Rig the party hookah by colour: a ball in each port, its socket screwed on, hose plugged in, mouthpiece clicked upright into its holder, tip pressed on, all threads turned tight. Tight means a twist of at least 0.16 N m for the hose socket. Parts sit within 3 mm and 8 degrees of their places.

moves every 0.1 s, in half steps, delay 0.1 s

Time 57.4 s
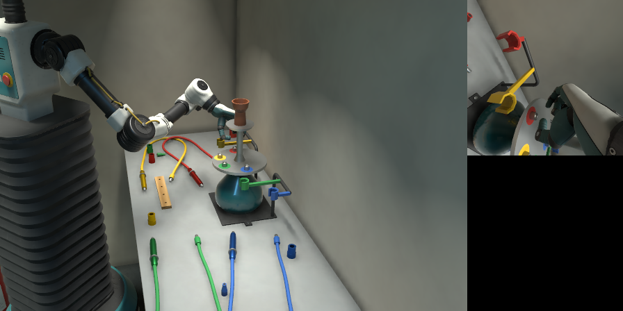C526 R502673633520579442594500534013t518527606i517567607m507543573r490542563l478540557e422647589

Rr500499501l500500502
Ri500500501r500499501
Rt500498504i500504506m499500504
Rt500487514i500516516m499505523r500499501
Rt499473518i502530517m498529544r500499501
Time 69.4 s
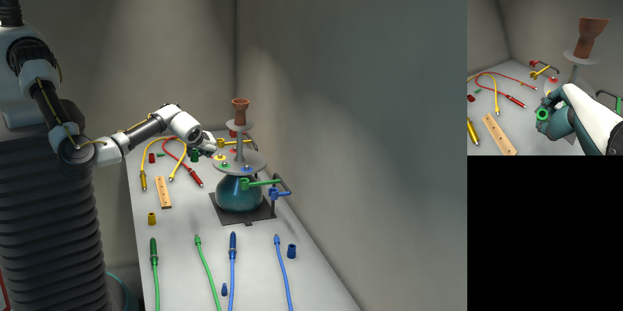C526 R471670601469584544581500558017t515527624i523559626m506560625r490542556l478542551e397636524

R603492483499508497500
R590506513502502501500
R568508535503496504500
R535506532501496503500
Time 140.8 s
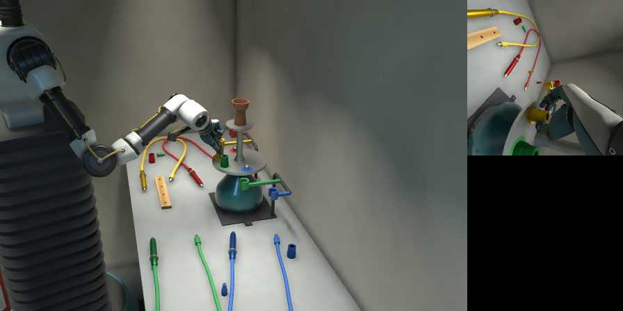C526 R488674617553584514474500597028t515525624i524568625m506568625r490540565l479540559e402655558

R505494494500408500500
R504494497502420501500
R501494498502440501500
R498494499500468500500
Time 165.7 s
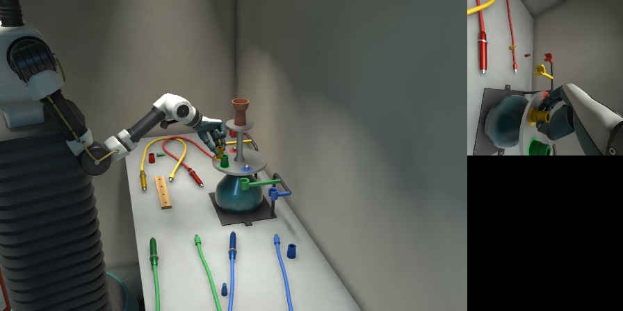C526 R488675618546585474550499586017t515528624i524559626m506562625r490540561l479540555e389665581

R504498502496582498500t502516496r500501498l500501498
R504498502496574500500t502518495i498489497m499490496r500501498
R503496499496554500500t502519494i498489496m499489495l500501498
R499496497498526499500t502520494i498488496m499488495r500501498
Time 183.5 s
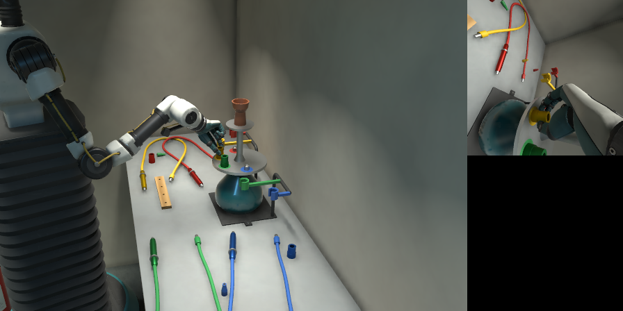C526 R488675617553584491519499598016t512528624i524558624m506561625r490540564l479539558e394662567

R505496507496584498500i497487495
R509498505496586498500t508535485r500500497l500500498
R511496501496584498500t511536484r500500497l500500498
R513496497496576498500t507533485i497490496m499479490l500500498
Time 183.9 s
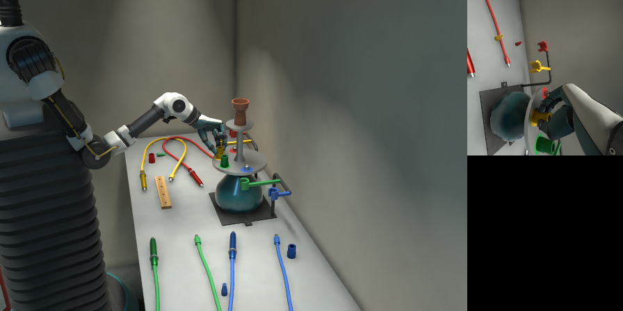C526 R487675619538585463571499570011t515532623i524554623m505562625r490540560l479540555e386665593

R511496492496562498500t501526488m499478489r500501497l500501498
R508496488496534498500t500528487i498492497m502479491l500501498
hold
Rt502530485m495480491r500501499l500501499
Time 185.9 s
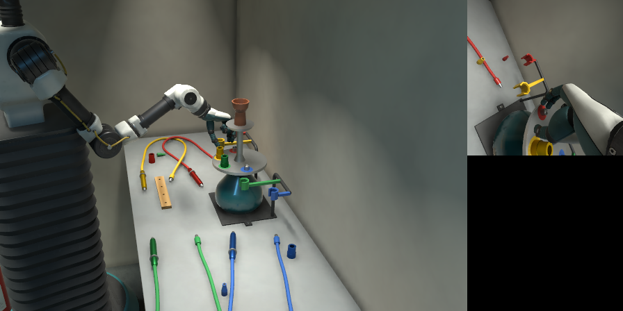C526 R493674633527595483574491567042t515518625i524576626m506576626r491540566l478540558e393660602

R497492555541462503500
R493484553541464503500
R488474550542466501500
R482466547545468501500
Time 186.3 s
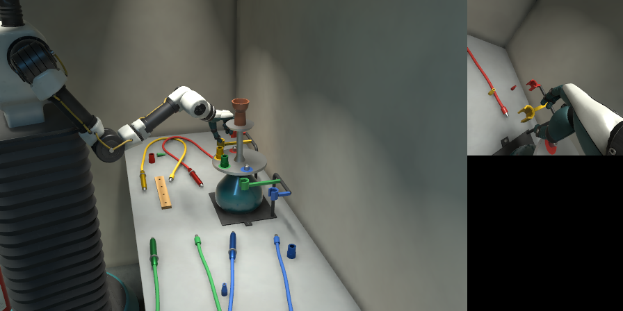C526 R492673646525595517555471578042t515518625i524576626m506575626r491540566l478540559e397660594

R475460539546470503500
R467468530544474511500
R451498517537476524500
R438532506528480537500
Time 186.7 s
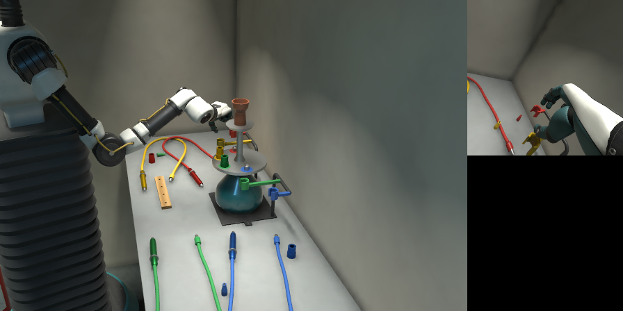C526 R487666655514586549542450576042t515518625i524576626m506575626r491540566l478540559e401659585

R430554496519484546500
R424562486514486552500
R424560477511488553500
R428556470509490552500
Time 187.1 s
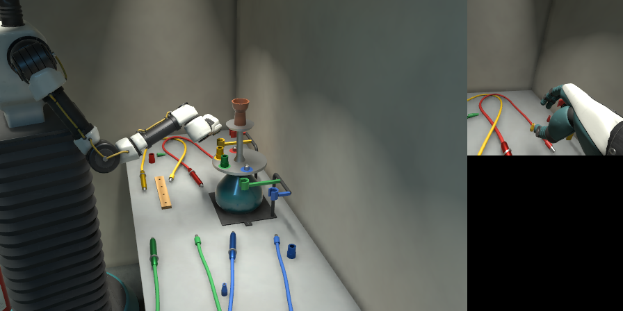C526 R471677654480577560549455574042t515518625i524576626m506575626r491540566l478540559e398661576

R435560455509494552500
R447560441507500551500
R462560422508506549500
R478554408509514548500
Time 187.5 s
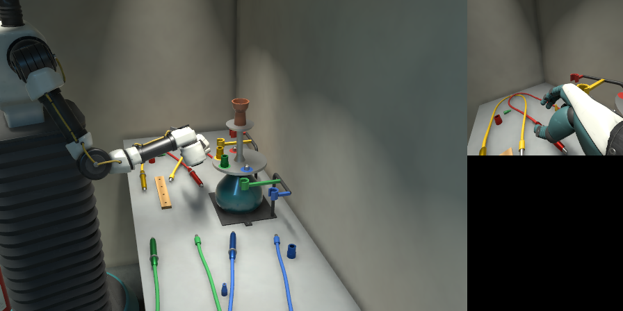C526 R458690643452560564562471573042t515518625i524576626m506575626r491540566l478540559e394662566

R495542401508522540500
R508534396506526532500
R517530396502526526500
R524530397498528521500
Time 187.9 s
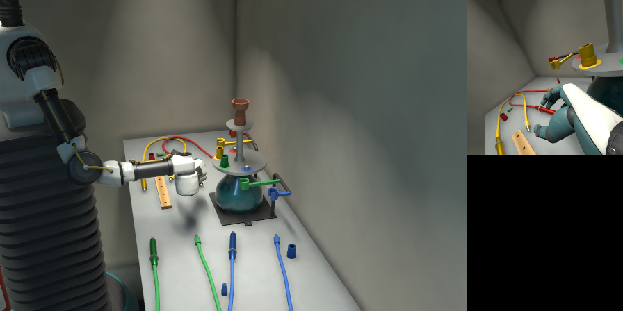C526 R457699622449542575578487561042t515518625i524576626m506575626r491540566l478540559e391658550

R527528399493528514500
R530526398490528511500
R527522399489526508500
R527518399489526508500
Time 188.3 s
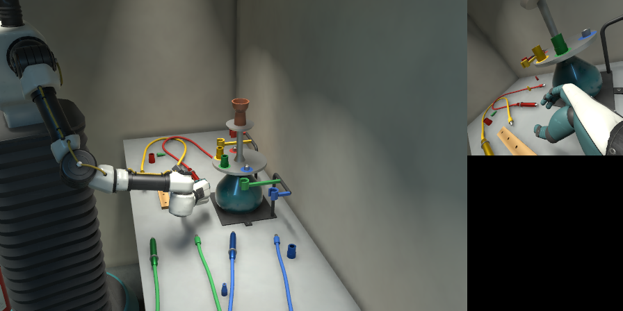C526 R464705601461541582590498544042t515518625i524576626m506575626r491540566l478540559e391652538

R526514397489526508500
R525508398488526505500
R524504397487526504500
R525502396487526504500
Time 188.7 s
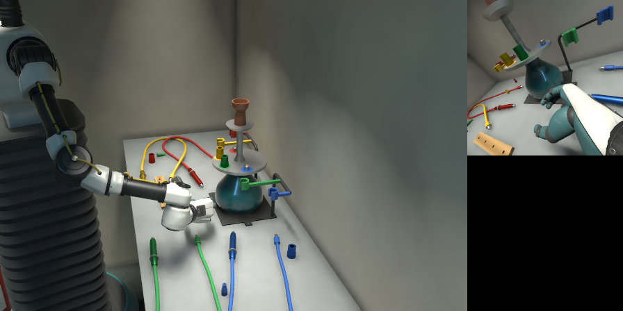C526 R471708579475547585596506526042t515518625i524576626m506575626r491540566l478540559e391645529

R525500396486526502500
R524498397484526501500
R522496397482524500500
R524496397480524499500
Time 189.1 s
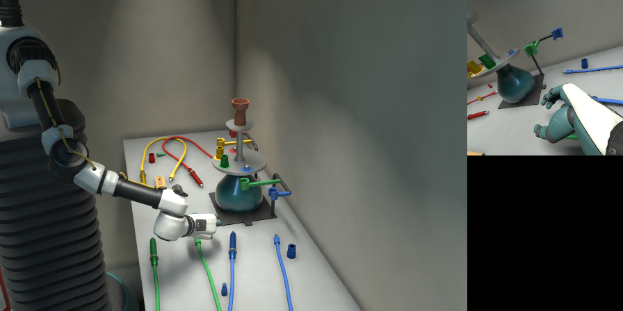C526 R477709556490556583599509506042t515518625i524576626m506575626r491540566l478540559e391637522

R523504399477526497500
R524510402475526496500
R519510402473524495500
R517508405473524495500
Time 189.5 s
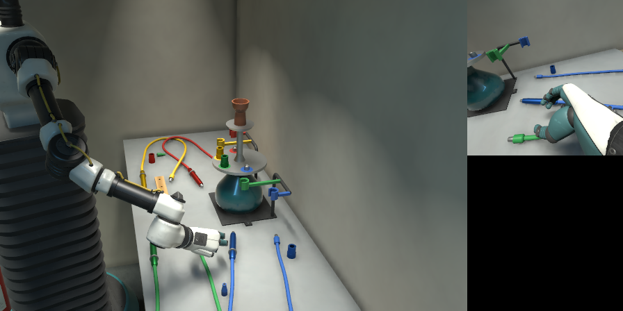C526 R483711534505568573599506487042t515518625i524576626m506575626r491540566l478540559e392632518

R512504416475522496500
R508500432481516497500
R502496465489508499500
R499496493
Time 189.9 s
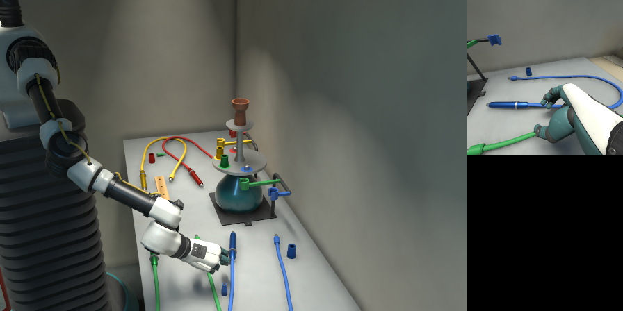C526 R486713516516578560596501473042t515518625i524576626m506575626r491540566l478540559e393630517

hold
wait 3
R497494505
R498494508
hold
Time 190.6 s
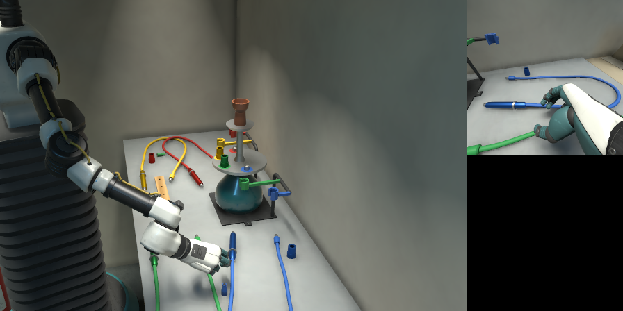C526 R486713516516579559596501473042t515518625i524576626m506575626r491540566l478540559e393630517

hold
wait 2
R498494504 B499498502
B497494506
B496489511
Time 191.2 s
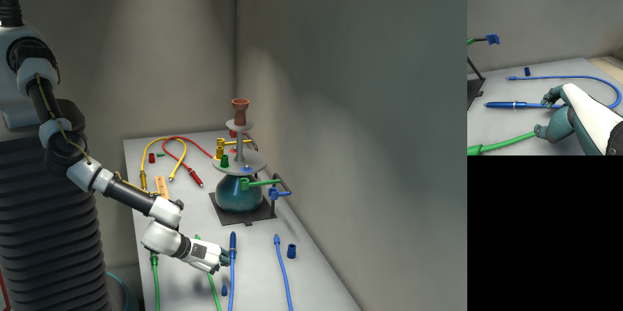C526 R486713517516579559596501473042t515518625i524576626m506575626r491540566l478540559e393630517

B494485515
B492482518
B491478522
B490475526
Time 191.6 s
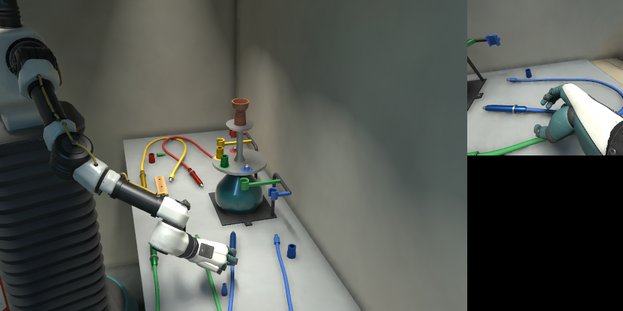C526 R491713517514579560597501477042t515518625i524576626m506575626r491540566l478540559e398630513

B489472529
B488469532
B487466534
B486465536
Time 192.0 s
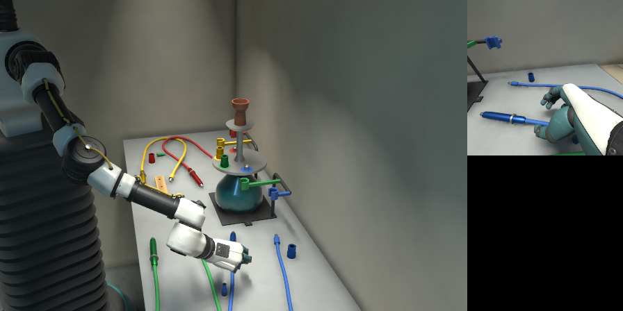C526 R501713518509579561599501485042t515518625i524576626m506575626r491540566l478540559e408630507

B485463537
B485462538
B485462539
B485461539
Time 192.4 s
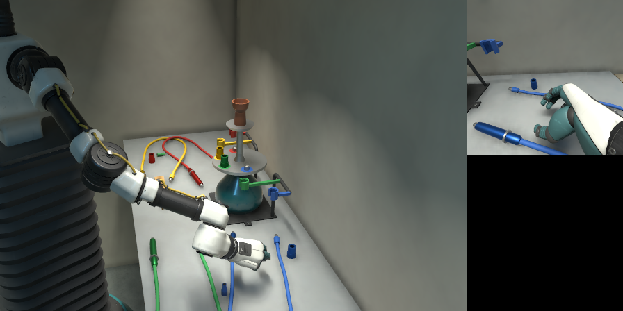C526 R513713520502579562600501496042t515518625i524576626m506575626r491540566l478540559e423630499

B485461539
B486462538
B486464537
B487466535
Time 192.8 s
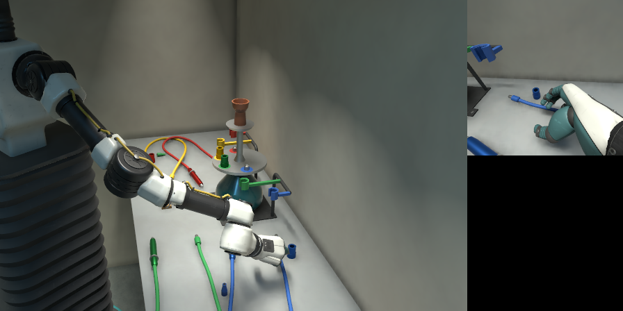C526 R526713525495579561600501508042t515518625i524576626m506575626r491540566l478540559e439630493

B487467533
B488470531
B489473528
B491476524
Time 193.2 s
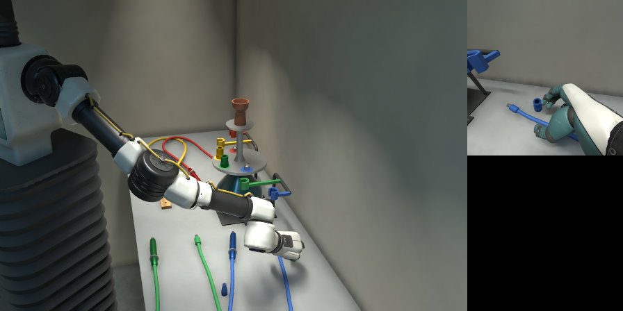C526 R537713530488579560598501518042t515518625i524576626m506575626r491540566l478540559e453630489

B492479520
B493484517
B495488513
B496491509
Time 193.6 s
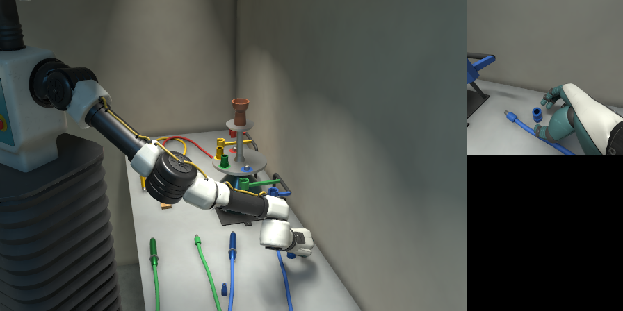C526 R544713533485579560597501524042t515518625i524576626m506575626r491540566l478540559e462629487

B498495505
hold
hold
hold
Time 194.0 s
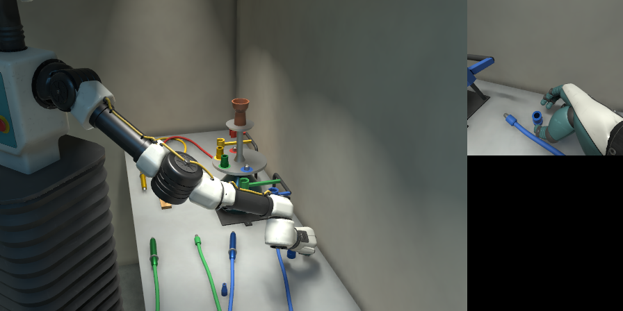C526 R546713534483579559597501526042t515518625i524576626m506575626r491540566l478540559e465629487

R499514511500502500500
R502534519501504498500
R498542526
R493532526
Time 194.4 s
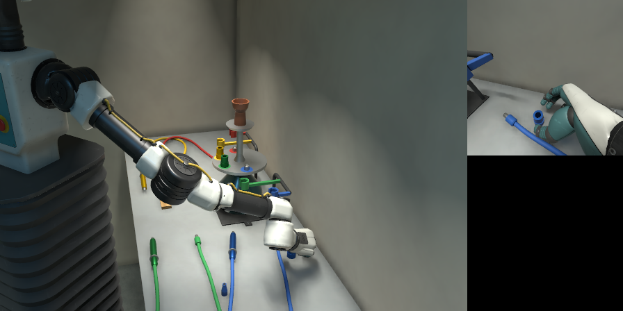C526 R546717536485579560597500525042t515518625i524576626m506575626r491540566l478540559e465634492

R493516519
hold
hold
hold
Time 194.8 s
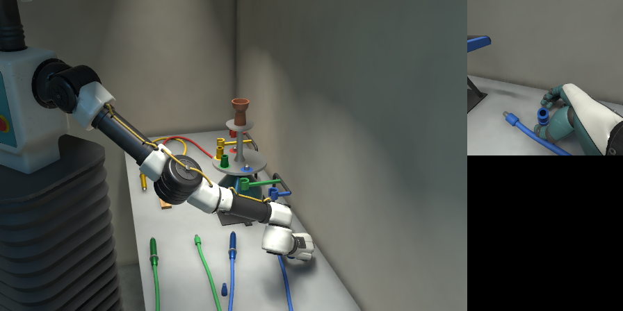C526 R546722540485579560597500524042t515518625i524576626m506575626r491540566l478540559e465638498

hold
hold
R496492500
hold
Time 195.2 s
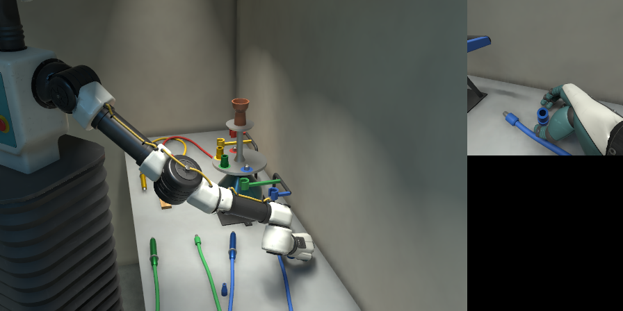C526 R546722540485579560597500524042t515518625i524576626m506575626r491540566l478540559e464638498

hold
hold
Rt500505500i500495500m500494500
hold
Rt500506500i500494500m500494500
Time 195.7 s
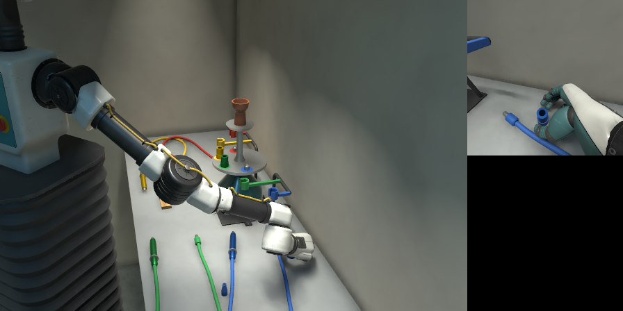C526 R546722539485579560597500524038t515520625i524573626m506573626r491540566l478540559e464638498

Rt500505500i500494500m500494500
Rt500505500i500494500m500494500
Rt500505500i500494500m500494500
Rt499506500i500494500m500494500
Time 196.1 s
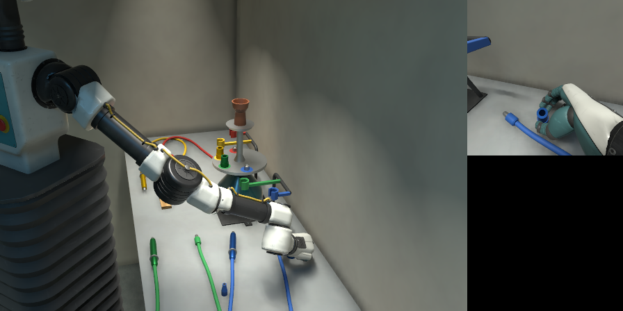C526 R546722539485579560597500524024t516526625i524566626m506565626r491540566l478540559e464638498

Rt499506500i500494500m500494500
Rt500502499i500498499m500498499
Rt501510497i499496498m500496497
Rt502518494i498493497m499493496r500500497l501500498
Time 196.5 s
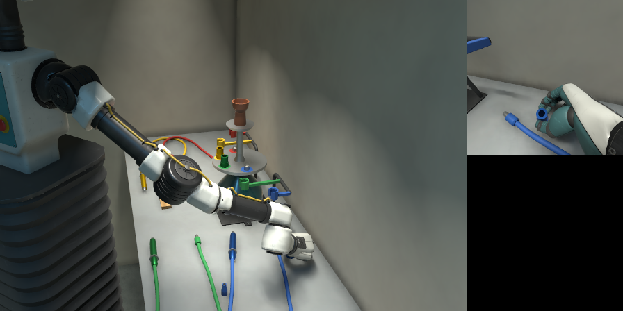C526 R546722539485579560597500524021t515527625i524562626m507563626r491540566l478540559e464638498

Rt502523492i498491497m499490495
R496490503t502521493i498490497l501501497
R496476503m500489496r500500497
R495460502l500500498
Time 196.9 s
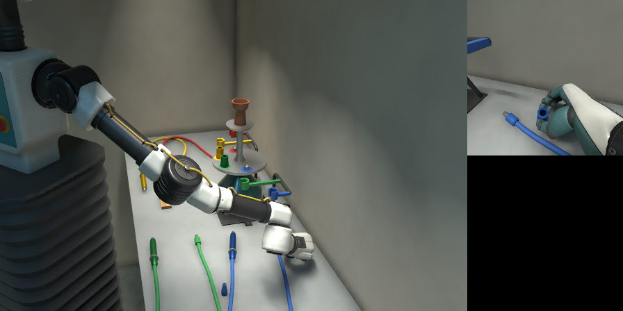C526 R546721539485579560597500524018t516530624i524563625m506563625r491540563l479540557e464637498

R492442503497496501500r500500497l500500498
R487436507496488503500
R479448514493472505500r499500497l500501498
R468470519489458508500
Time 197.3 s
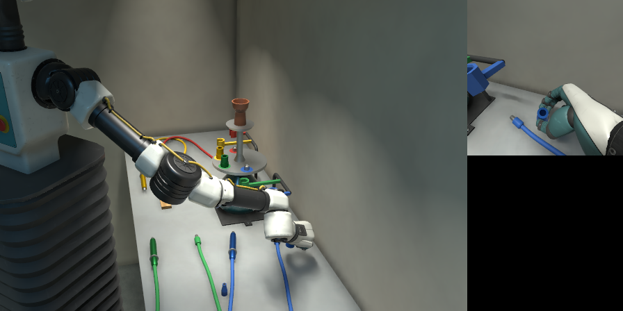C526 R544711540481580557595502530018t516530624i524563625m507563626r491540560l479540554e465630487

R455482517488450510500
R444488512488450514500t501520494r500501498l500501498
R433488508491450518500
R423488505494452524500
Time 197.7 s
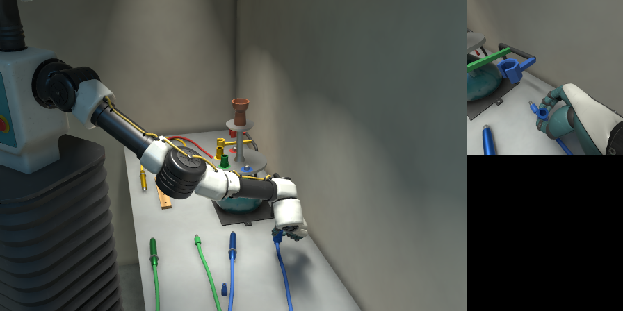C526 R534708542457581539579513560018t516530624i524563625m507563626r490540557l478542552e467628490

R413486507501456530500r500502499l500500499
R407482510503458533500
R401474509506460537500
R402464510508462538500
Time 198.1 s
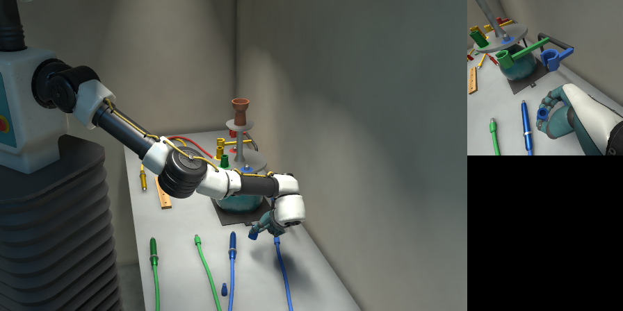C526 R515706543431569521551526582018t515530624i524562625m507563626r490542556l478542551e468630494

R410452512512460533500
R425438515518458525500
R445424515523456516500
R467416517526456507500
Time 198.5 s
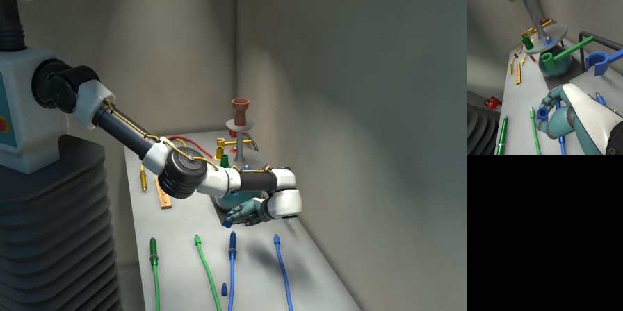C526 R498695544414551504519525595018t515530624i524562625m507563626r490542556l478542551e468631494

R491410527528462499500
R509414539525472495500
R530424556521490490500
R545438570516508486500
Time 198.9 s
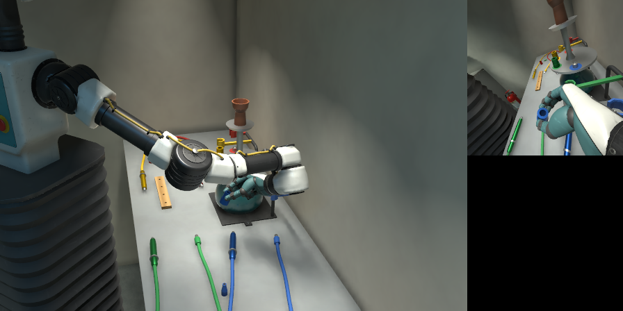C526 R498678550416553492495507600018t515530624i524562625m507563626r490542556l478542551e471627498

R553444577513516484500
R551448580512516486500
R545460586510510480500
R533480593506502476500
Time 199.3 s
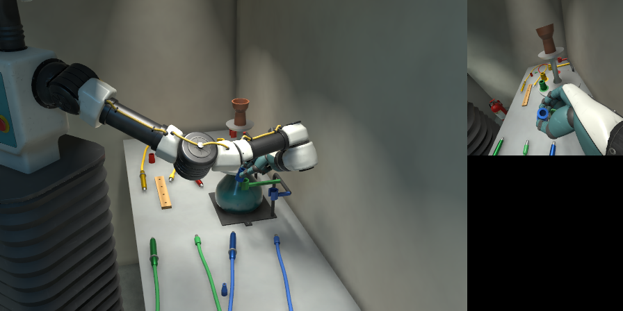C526 R509667567422562506505498600018t515530624i524562625m507563626r490542556l478542551e475626507

R515502602502488470500
R500514606498474465500
R491508596495472466500
R487496577494476472500
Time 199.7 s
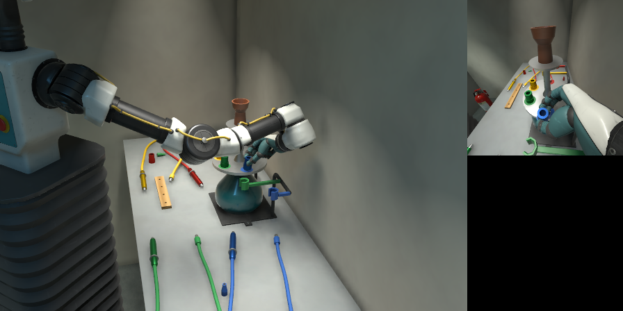C526 R513669588437578498493497600018t515530624i524562625m507563626r490542556l478542551e475628528

R491492540496486482500
hold
hold
hold
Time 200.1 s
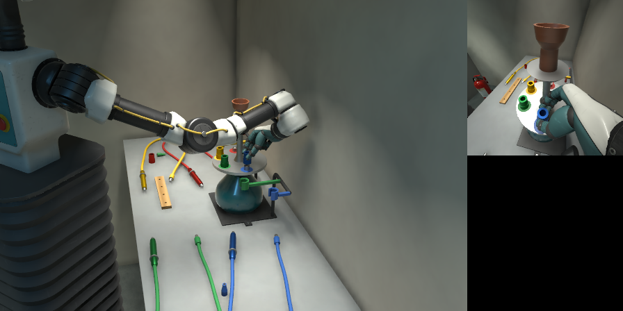C526 R513668595446584491484500599018t515530624i524562625m507563626r490542556l478542551e474627540

R496496500
hold
R495498502
R494500499
